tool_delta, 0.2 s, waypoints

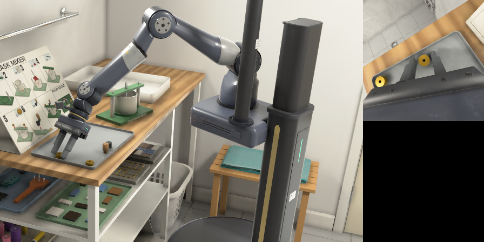R -356 747 1491, -36 76 -54, -83 0 55, 36. Base. Camera 769, 2 38 93, 100 -7 0

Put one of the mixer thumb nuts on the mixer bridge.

R500500500501500499477 B500500500
